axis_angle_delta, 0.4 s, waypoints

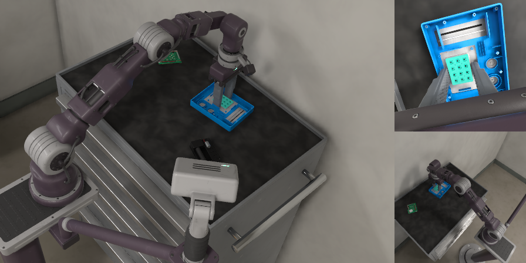R 650 -25 16, 0 0 -100, -99 -13 0, 42. Camera -183 -699 1061, 49 45 -75, 74 -67 9

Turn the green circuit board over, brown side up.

position: -0.5 3.6 3.8; rotation: 0.00 -0.01 1.00 7.6; gripper: 5.3
